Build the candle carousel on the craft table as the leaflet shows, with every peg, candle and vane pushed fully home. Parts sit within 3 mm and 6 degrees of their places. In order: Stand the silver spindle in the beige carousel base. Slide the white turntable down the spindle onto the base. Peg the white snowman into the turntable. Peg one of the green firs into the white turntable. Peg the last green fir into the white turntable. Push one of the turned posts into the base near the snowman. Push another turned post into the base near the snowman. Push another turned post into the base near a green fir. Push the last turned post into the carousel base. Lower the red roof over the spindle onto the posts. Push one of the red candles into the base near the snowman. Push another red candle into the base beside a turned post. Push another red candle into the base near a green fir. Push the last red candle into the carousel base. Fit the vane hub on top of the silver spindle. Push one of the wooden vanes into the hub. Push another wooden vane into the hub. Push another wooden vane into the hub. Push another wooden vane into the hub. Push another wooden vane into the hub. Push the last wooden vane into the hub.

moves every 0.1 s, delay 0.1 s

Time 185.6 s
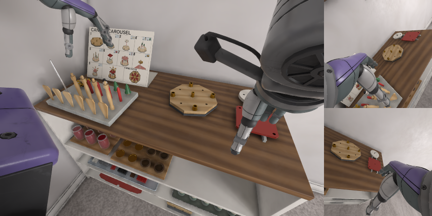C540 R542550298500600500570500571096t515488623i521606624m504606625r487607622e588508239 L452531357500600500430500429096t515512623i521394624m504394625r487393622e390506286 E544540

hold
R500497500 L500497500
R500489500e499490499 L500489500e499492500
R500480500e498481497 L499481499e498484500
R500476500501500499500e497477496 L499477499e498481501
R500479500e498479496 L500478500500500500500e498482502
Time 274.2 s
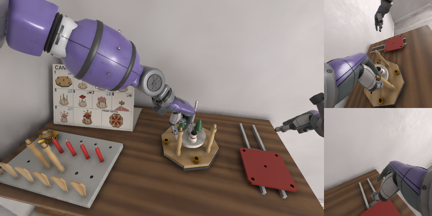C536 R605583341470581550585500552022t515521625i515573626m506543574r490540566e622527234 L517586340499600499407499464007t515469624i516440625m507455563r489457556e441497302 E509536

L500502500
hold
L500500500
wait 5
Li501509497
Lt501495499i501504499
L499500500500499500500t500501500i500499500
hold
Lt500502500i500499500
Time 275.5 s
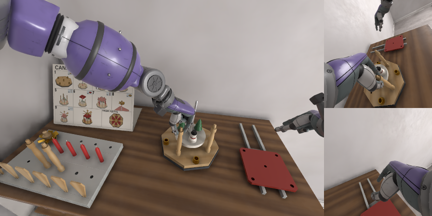C536 R605583341470581550585500552022t515521625i515573626m506543574r490540566e622527234 L517586340499600499407499464008t515470624i516439625m507455563r489457556e442497302 E509536

Lt500502500i500498500
Lt500503500i500497500
Lt500505500i499493500m500500503r500502504
Lt500504500m500501506r501503506
Lm500503506r501502508
L501496500m500501506
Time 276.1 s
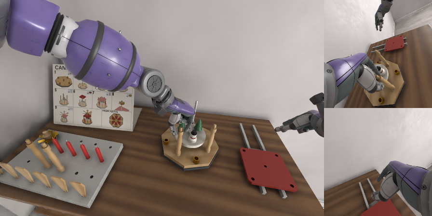C536 R605583341470581550585500552022t515521625i515573626m506543574r490540566e622527234 L517587340499600499407499463017t515475624i515432625m507455566r490459559e442497302 E509536

L501487500m499499504r500500504
L498478500500501500500m499499504
L494472499500502500500m500500502
L482472497500504500500m500500502
L464474495500507500500
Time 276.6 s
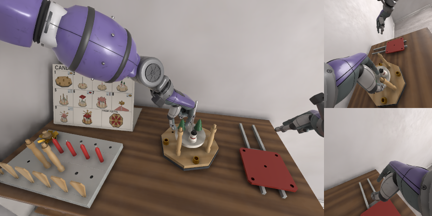C536 R605583341470581550585500552022t515521625i515573626m506543574r490540566e622527234 L516578340499600499406499465018t515476624i515430625m506456573r490460565e439494300 E509536

L449478493500510500500m500500501
L441482491499512500500e434527483
L438486491499514500500e435539482
L436491492500516500500e445541480
L435494491500517500500
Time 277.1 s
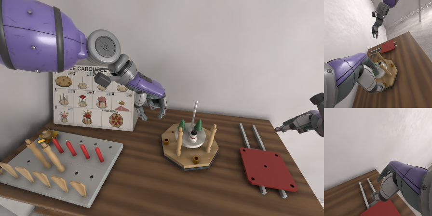C536 R605583341470581550585500552022t515521625i515573626m506543574r490540566e622527234 L487566336500600500401500486018t515476624i515430625m506457574r490460566e404506290 E509536

L435496491499517501500
L436497491499518501500
L436499491499518500500
L435501491499518500500
L436502491499517501500
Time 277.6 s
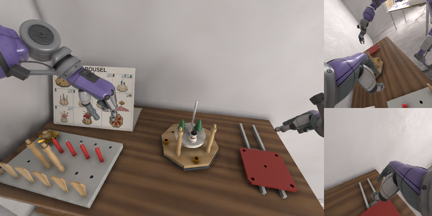C536 R605583341470581550585500552022t515521625i515573626m506543574r490540566e622527234 L456564333500600501401500514018t515476624i515430625m506457574r490460566e390515280 E509536

L436504491499516501500e489507485
L438508491499515501500e492504488
L441512492499513501500
L447516493500510501500
L460519495500507501500
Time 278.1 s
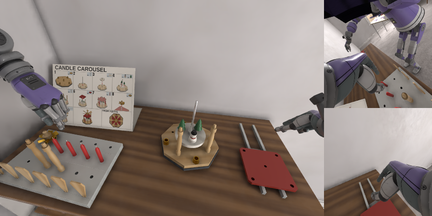C536 R605583341470581550585500552022t515521625i515573626m506543574r490540566e622527234 L423567328501600500409501541018t515476624i515430625m506457574r490460566e384520272 E509536

L477520497499505501500
L489518498
L497513500500501501500
L499508500
hold
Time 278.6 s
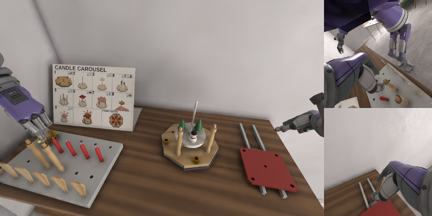C536 R605583341470581550585500552022t515521625i515573626m506543574r490540566e622527234 L411577327500600500412500548018t515476624i515430625m506457574r490460566e383523271 E509536

hold
hold
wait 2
L500508499
L501516499
L500519499
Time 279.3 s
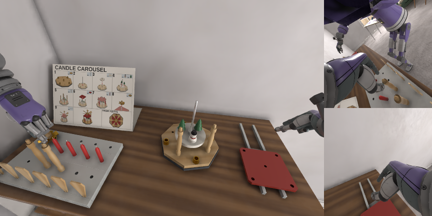C536 R605583341470581550585500552022t515521625i515573626m506543574r490540566e622527234 L411578327500600500413500548018t515476624i515430625m506457574r490460566e383524271 E509536

L500517499
L500514500
L500511500t500498500i500503500
L500508500t500496500i500505500
Li500505500
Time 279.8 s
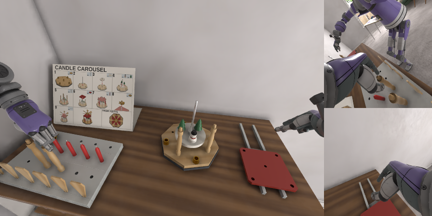C536 R605583341470581550585500552022t515521625i515573626m506543574r490540566e622527234 L411587326500600500412500548018t515476624i515431625m506457574r490460566e383526271 E509536

Lt500497500i500505500
Lt500497500i501505500
Lt500497500i501505500
Lt500497500i501505500
Lt500496500i500505500
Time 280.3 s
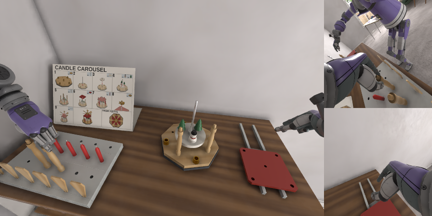C536 R605583341470581550585500552022t515521625i515573626m506543574r490540566e622527234 L411588326500600500413500548009t515471624i516438626m506457574r490460566e383526271 E509536

Lt500498500i500503499
Lt501494498i501507497m500500498r500500499
Lt501489497i502510496m500500497r500500497
L500499500m500500497
L500493500t501489497i501510497m500500497r500500497
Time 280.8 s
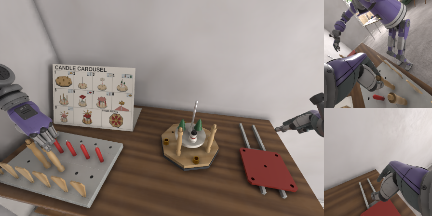C536 R605583341470581550585500552022t515521625i515573626m506543574r490540566e622527234 L411588326500600500412500548006t515470624i516441625m506456572r490460564e383526271 E509536

L500484500500500501500m500500497r500500497
L501476500501502502500m500500497
L505469501503506503500m500500497r500500497
L514461505506511505500e505483505
L525455509508518508500m500500497r500499497
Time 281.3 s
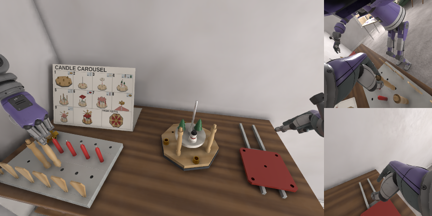C536 R605583341470581550585500552022t515521625i515573626m506543574r490540566e622527234 L412578326498600502414497552006t515469624i516441625m506456568r490460560e383524270 E509536

L536457514509524509500
L544462518509529510500m500500497
L547470519508532509500r500499499
L548476519507535508500
L547481518506537506500m500499499r500499499e539477529
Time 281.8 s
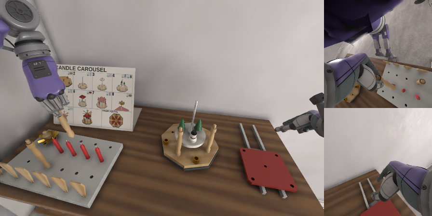C536 R605583341470581550585500552022t515521625i515573626m506543574r490540566e622527234 L433556335488596524454473585006t515469624i516441625m507456564r490458557e398508286 E509536

L546484518505538505500
L542487517504538504500
L540490516502538503500
L539491516501538502500
L538492516501538501500e539486513
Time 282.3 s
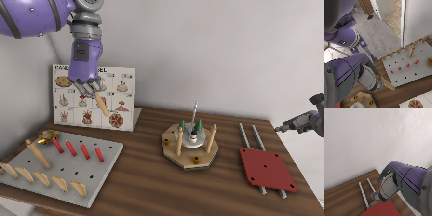C536 R605583341470581550585500552022t515521625i515573626m506543574r490540566e622527234 L455549344501594535515466593007t515469624i516441625m507455563r490458556e415502296 E509536

L537494516501538501500e538485509
L536494516501538501500e534492508
L536495516500538501500e536492507
L536497516499539501500e536492505
L537497516500539501500
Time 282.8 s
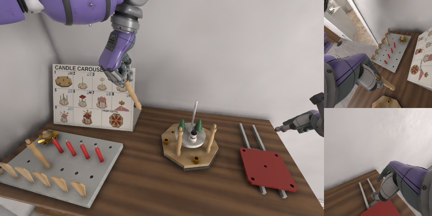C536 R605583341470581550585499552022t515521625i515573626m506543574r490540566e622527234 L476545352521594527572466560007t515469624i516441625m507455563r490458556e436497301 E509536

L537498516500539501500
L538499516500539502500
L538501516501538502500
L540502516501539502500
L540503515502538503500
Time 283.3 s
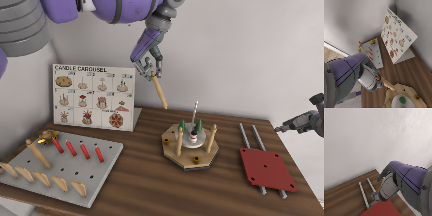C536 R605583341470581550585500552022t515521625i515573626m506543574r490540566e622527234 L497545359530595505595470497007t515469624i516441625m507455563r490458556e454498303 E509536

L542505515503538504500
L543506515503537504500
L545510515504538505500
L546513515506538505500e530522500
L548520515507538506500e529532500
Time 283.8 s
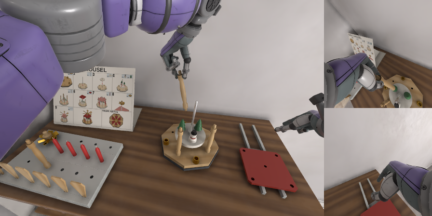C536 R605583341470581550585500552022t515521625i515573626m506543574r490540566e622527234 L521548367518598490568480429007t515469624i516441625m507455563r490458556e476506302 E509536

L547528514508537507500e528534499
L542539511509534507500e519532500
L535548508509530507500e510533502
L524548506507521504500
L513544503504510501500
